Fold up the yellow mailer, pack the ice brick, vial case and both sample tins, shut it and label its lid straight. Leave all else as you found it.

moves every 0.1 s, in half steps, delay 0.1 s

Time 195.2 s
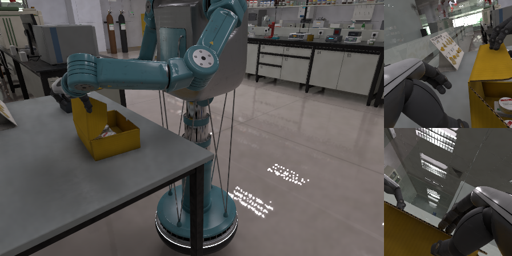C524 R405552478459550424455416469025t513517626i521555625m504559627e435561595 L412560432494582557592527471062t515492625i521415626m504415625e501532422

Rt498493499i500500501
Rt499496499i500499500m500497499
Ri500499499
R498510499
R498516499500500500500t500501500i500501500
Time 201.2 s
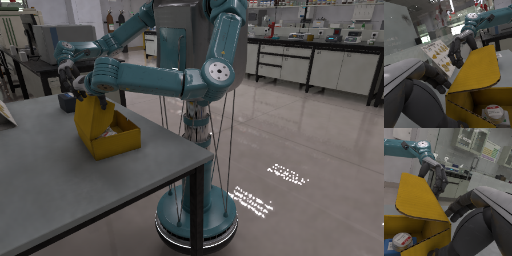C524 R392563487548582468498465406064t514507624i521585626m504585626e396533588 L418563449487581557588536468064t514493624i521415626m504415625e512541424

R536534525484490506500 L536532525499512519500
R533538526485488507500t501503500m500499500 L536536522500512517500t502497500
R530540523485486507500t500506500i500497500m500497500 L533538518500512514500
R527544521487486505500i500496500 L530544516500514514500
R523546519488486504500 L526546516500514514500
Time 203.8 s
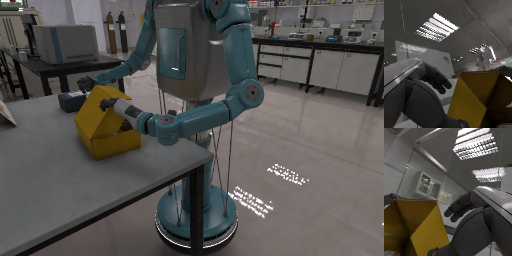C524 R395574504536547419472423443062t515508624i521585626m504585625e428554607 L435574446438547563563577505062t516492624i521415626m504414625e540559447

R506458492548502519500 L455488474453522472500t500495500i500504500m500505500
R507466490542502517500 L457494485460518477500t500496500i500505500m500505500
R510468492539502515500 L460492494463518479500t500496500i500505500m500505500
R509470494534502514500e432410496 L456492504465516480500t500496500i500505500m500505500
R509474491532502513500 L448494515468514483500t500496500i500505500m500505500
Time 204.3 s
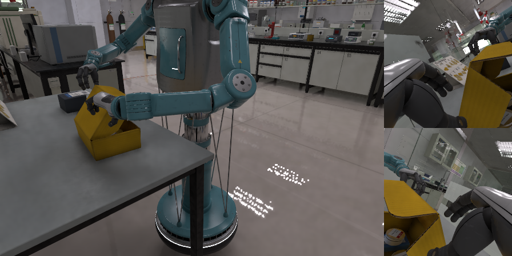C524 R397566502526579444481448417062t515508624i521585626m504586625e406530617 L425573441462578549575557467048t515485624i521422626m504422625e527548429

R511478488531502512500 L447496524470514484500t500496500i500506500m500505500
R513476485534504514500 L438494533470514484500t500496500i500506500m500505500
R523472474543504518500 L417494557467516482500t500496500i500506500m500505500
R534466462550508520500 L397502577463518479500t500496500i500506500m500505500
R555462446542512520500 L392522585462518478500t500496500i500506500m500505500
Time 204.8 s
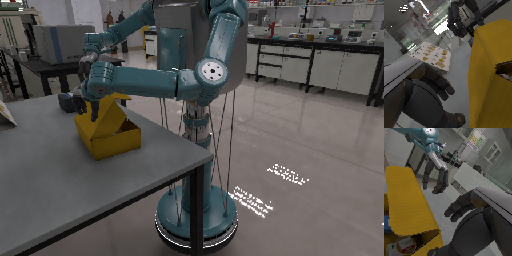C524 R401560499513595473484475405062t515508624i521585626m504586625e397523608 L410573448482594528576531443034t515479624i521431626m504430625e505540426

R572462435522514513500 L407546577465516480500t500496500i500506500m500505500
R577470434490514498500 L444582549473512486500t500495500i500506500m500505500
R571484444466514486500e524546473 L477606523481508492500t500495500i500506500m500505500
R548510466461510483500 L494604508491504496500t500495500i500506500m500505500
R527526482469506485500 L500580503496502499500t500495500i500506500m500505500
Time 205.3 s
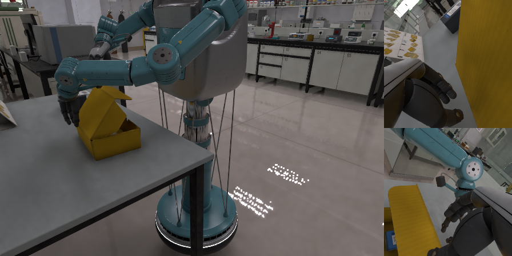C524 R417552484507597479473481406062t515508624i521585626m504586625e395531583 L391589462499600502570502429019t515473624i521440626m504438625e477533442

R509522494483504493500 L502544501t500495500i500507500m500505500
Lt500495500i500506499m500505500
Lt500495500m500505500
Lt500495500m500505500
R498506499504500498500 Lt500495500
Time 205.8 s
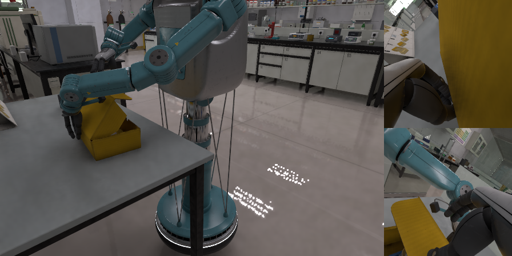C524 R421555481512593464469469410062t515508624i521585626m504586625e400537587 L391599463500600500570500428003t516465625i521449625m504446625e475535447

R496516495516502494500 L503500502t500495500
R496526492527504489500 L505500503t500495500
R497530493527504489500 L506500502t500494498i500503499m500502499
R500528497516504494500 L503500502500502500500t501485494i499511496m500505497
R507528507496502502500 Lt503475488i498517492m500509495
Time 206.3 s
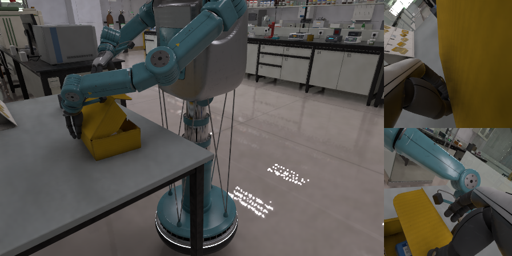C524 R420560480517596478465485407062t515508624i521585626m504586625e398536581 L392599463500600500570500428000t515459625i521448625m504449625e476535446

R512530514479498510500 Lt503480491i499515494m500506497
R516530516472496512500 L502500501t502489496i498509497m500503499
R515530513470494511500 Lt502489496i496508497m501503499
R514532512472492509500 Lt502489496
R509534511472490509500t500501500 Lt504483493i497513494m501506497
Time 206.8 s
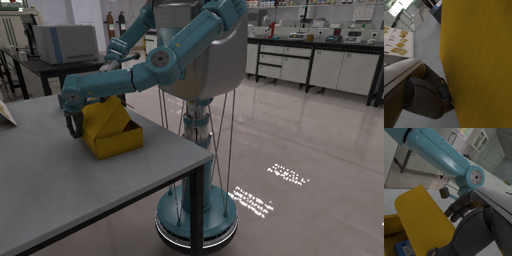C524 R423568482512593464468470410063t515507624i521585626m504586625e404542591 L392599464500600500569500428000t513454622i522452625m504451625e476536447

R503534507473490508500 Lt504481491i497514493m501507496
R498536503477492508500i500500499 Lt504483492i497513493
R494534498489496505500 Lt504483492i497512494
R492532494500500500500 Lt505479489i497514492m500509495
R495532494506502499500i501500500 Lt505477488i497515492
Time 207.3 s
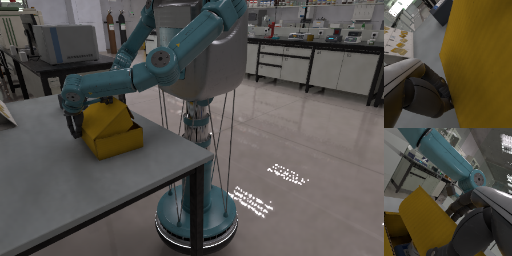C524 R424576483509585448477451416063t516508624i521585625m504586625e412546600 L392599464500600500569500428000t513452622i522453624m505450625e476536446

R500534497511504498500t498501500 Lt505478489
R503532500518508495500 Lt506479489
R506528502519508494500t498502500e495504482 Lt506481491i498513494m502508496
R514520508511506495500t497503500 Lt506482491
R518514513501506498500i499499501 Lt505483492i498512494m502507496
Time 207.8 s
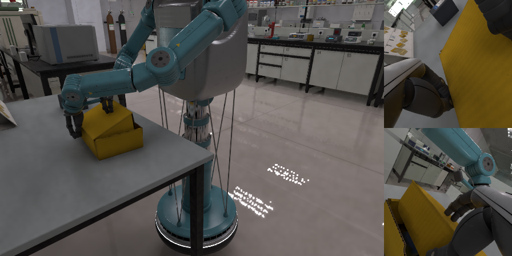C524 R424584483510590457471461412065t516506624i522586625m504587625e412548597 L392599464500600500569500428000t512451622i521453624m503450625e476536446

R524512514496504499500i499498501 Lt504485493i497510495
R522514513497502500500t498504500m501496501 Lt504484492i497511494
R516520509504502498500t500501500m501495500 Lt505481490i498514493m500509495
R509530504511500495500t502498500m501494500 L500500500t506479489i499515492m500510494
R503538500513500495500i500498500
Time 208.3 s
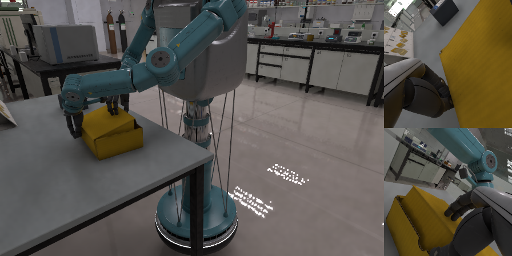C524 R428586486509589456468461414059t512513624i521586626m504588626e417551599 L392599464500600500569500428000t513451622i521454624m504449625e476536446

R498542496513500495500t505493501i500500499m500494500 Lt506481490i498513493m502509495
R494542491t505490501 L503502500
R491540489t505489502i500501500 L506502502i498513493
R488540489t504489501m499497499 L509502504t506479489i498514492
R490540490t503490501 L508502506i498515492m502510495e511502488
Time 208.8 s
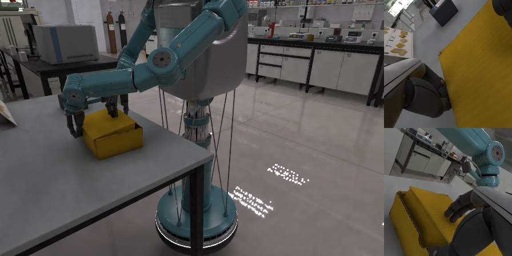C524 R427587485512593464468469410057t515512623i521585625m505583625e413549595 L393599464499600500569500428000t512450621i521454624m503450625e477536446

Rt500491501m499500500 Lt506478488
R506536499t497493501m499501500 L500502500t506479489
R520526509489504505500m499502501 L485504490t506481490i498513493m502509495
R530518516484504506500t495493501m500502501 L477502484
R524518512m501502501 L482498487
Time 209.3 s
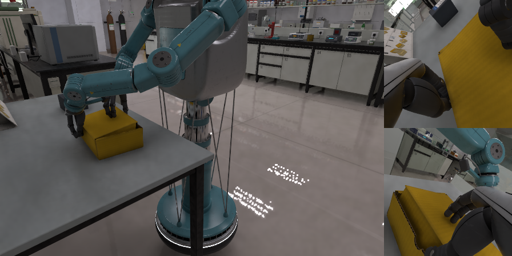C524 R427587485512593464468470410060t518510624i521585626m503583625e413549595 L393599464500600500569500428000t512450621i521455623m502450625e476536445

Rt498490500m501501500 Lt506481490
Rt499489500 Lt506480490
Rm500501500
Rt500489499 Lt506481490
R502522501 Lt505483491i497511494
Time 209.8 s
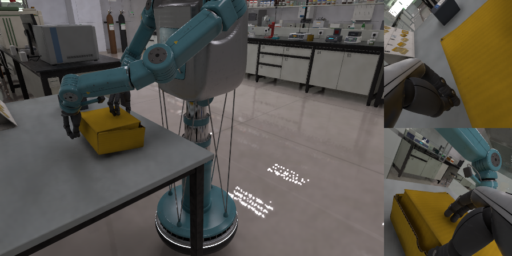C524 R429586486510591460468465412061t514509625i521585626m504585625e417551599 L391599462500600500569500428000t513449621i522455623m502450625e474534447

Rt501489499 Lm503508496
Rt501489499
Lt505481489i497512493m502509495
Rt501489499 Lt505479488i497514492m500511494
Lm500511494
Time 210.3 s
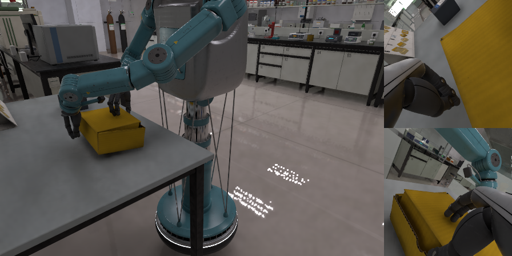C524 R429586486510591459468464412061t514509625i521585626m504585625e417551599 L391599462500600500569500428000t513450621i522455623m504449625e474534447

R500520500t501488499
R498518499 Lt506481490i499513493m503509495
R497516498t501488499
R495514497t501489499 Li499514493
R495512497 Lt507480489m503510495
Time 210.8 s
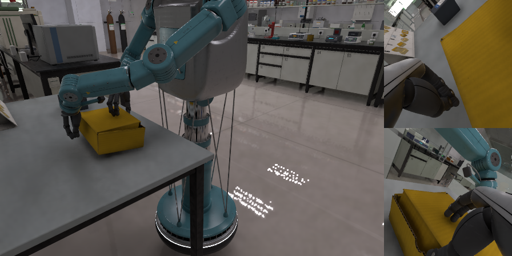C524 R428586486510591459467465412064t516507624i521585626m504586625e417551598 L391599462500600500569500428000t512449621i520455623m502449625e474534447

R496510495
R496508495t498493499 Lt506481490
R495506497t498495500
R497506498t498497500
R498504499t498497500
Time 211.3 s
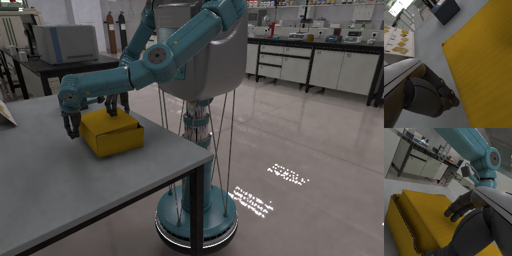C524 R427586484510591460467465412066t516505624i521585626m504586625e416551597 L391599462500600500569500428000t512450621i520455623m504449625e474534447

R500500500t498496500
R500496500t499496500
R502492501
R504490505
R511492508t501502500
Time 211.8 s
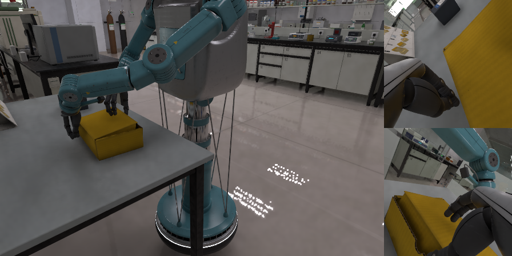C524 R427585485510591459467464413067t514504624i521585626m504586625e415551597 L391599462500600500569500428000t512450621i520455623m504449625e474534447

R516496511t501504500
R518500513
R516502511e503500509
R511504508e499498504
Re499498502
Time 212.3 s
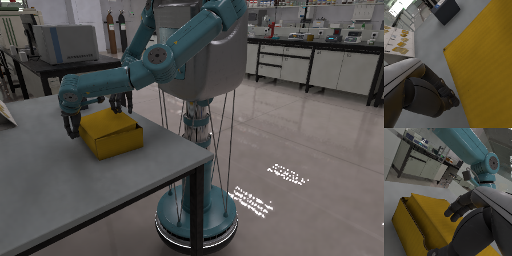C524 R431585487510591459467464413063t515507624i521585626m504586625e417551600 L391599462500600500569500428000t512450621i520455623m504449625e474534447

hold
hold
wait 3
R502508501499496502500 L507500500500498500500
R503516502497494500500 L513500502500496500500
R503520502 L516502501500496500500
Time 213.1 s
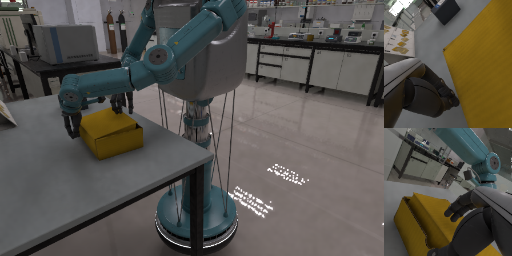C524 R431586488510590458469463412063t515507624i521585626m504586625e417551600 L391599462500600500570500429000t512450621i520455623m504449625e474534446

R502518501500498500500 L513502502500496500500
R501516498504498498500 L508500503
R498520499508500499500 L503500502
R495520497508500499500m500499500 L503502502
R493518495508500499500 L505502503
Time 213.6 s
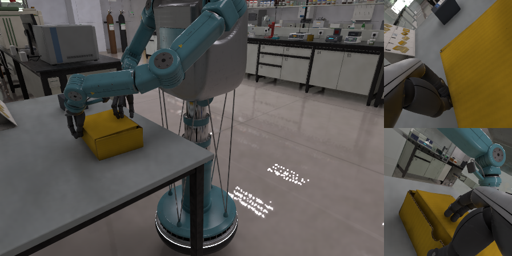C524 R432590488512591461470466411063t515507624i521585626m504586625e417551600 L394599463500600500572500430000t512450621i520455623m504449625e479537444

R490510493 L505500503
R489504492 L505500503
R487502491 L507500505
R487502491 L508500506
R487502491 L508500506
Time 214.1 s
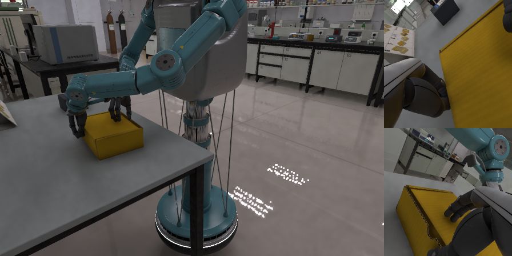C524 R429592486512592463470468410063t515507624i521585626m504585625e415550597 L395599464500600500572500430000t512450621i520455623m504449625e480538443

R487502491 L508502506
Rt497504501
Rt496506501m500501501
Rt495508501
Rt495509500
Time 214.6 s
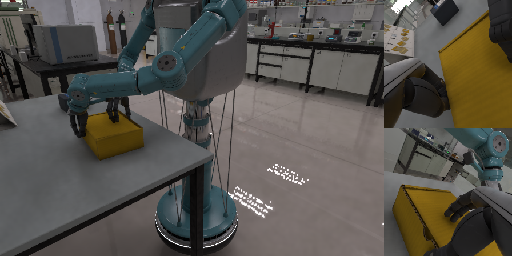C524 R428592485513592464469469410067t518503625i521585626m504585625e414550596 L396599464500600500572500430000t512450621i520455623m504449625e481538442

hold
Rt495509500
R495502497500500500500t494509500
Rt494510499m499501500
R503500502499500502500 L500500500
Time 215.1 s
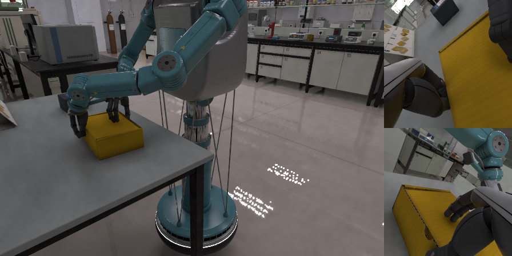C524 R428592485513592464469469410064t516506625i521585626m504585625e414550596 L396599464500600500572500430000t512450621i520455623m504449625e481538442

R515496510t495510499m499502500 L493500495
R520490514494500501500 L489500492
R520482514491500503500m500499500 L485500490
R515486510t502497501 L490500493
Rt504494501m501499500
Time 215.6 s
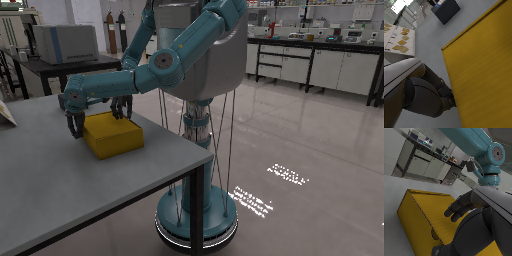C524 R432590488511591460470465412056t511515624i521585626m503586625e417551599 L394599463500600500571500430000t512450621i520455623m504449625e479537444

Rt504494501 L498500499
Rt502496500
R500498500
hold
hold
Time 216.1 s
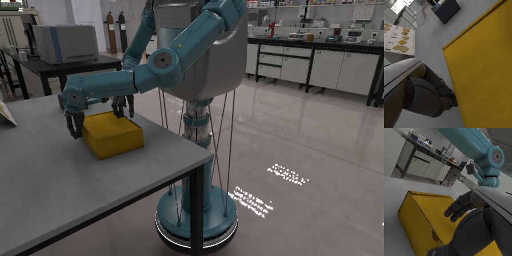C524 R432589488511591460470464412062t515508625i521585626m504586625e418551600 L393599463500600500571500430000t512450621i520455623m504449625e478536444

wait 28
R500488500t500502500i500499500m500498500 L500486500
R497470500499502502500t500508500i500493500m500492500 L501468498
R481444503494514508500t500512500i500489500m500488500 L504442488500506500500
R457430509491526516500t500511500i500489500m500488500 L509424472500512500500
R425452513488536521500t500510500i500488500m500488500 L521426449500520500500
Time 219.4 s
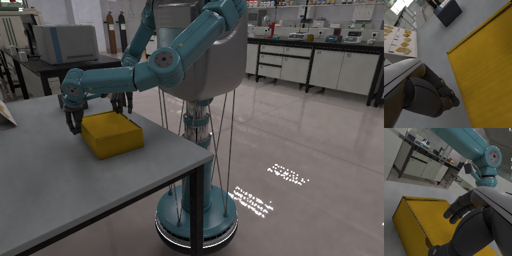C524 R430583488507590458467462413049t515515625i521579626m504579626e418551601 L394593462500600500570500429000t512450621i520455623m504449625e479535441

R397486518487540522500t500509500i500494500m500495500e527508524 L531440427501524498500
R389510530487542525500t500503500i500494500m500495500 L534450416501526498500
R396520544486546527500t500504500 L533454418501524498500
R420524566484550530500t500503499i500496499m500498499 L532458427500522500500
R445526586483552532500t501509498i500493498m500496499e619526536 L529464437500520500500
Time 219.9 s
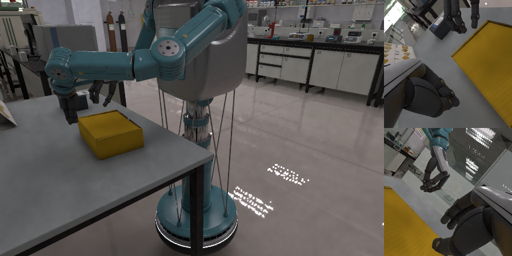C524 R404578495472583451449445434027t515525625i521567626m504567626e428554608 L401577443500600500554500416000t512450621i520455623m504449625e481527431

R467526599483552532500t500501500i501500500m500499500e622516534 L517480461
R480526606485552531500i500502501e611506526 L505494486500504497500
R494526603488548528500i500503501e588500517 L500500500
R503520590487542525500e559498510
R505512552491526516500
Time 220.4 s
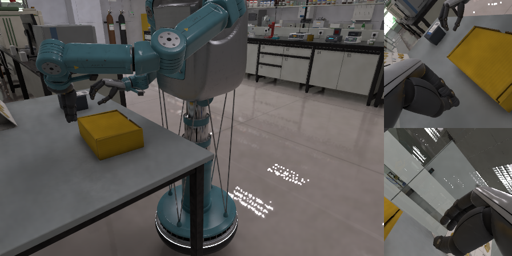C524 R394583520432564463444423469022t515528624i521565626m504565625e455557616 L405572435500600500546500411000t512450621i520455623m504449625e481522428

R503506517
hold
hold
hold
hold
B499498501
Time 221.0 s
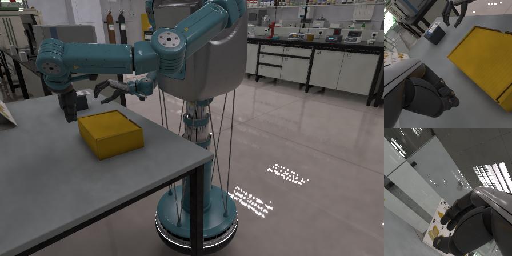C524 R394584527424557469447418478023t515528624i521566626m504565625e459557616 L405572435500600500546500411000t512450621i520455623m504449625e481522428

B497493504
B492484509
B487474514
B482465519
B478458524
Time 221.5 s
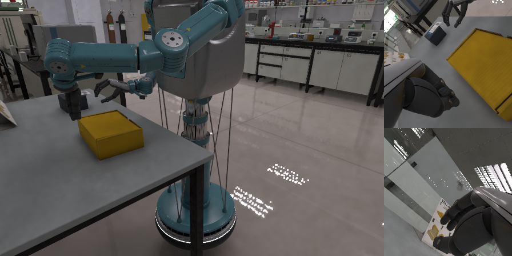C524 R393585533425557467448418476023t515528624i521566626m504565625e456557622 L407572441500600500549500413000t512450621i520455623m504449625e483522435

B475452528
B473447530
B472443532
B471441533
B470441534
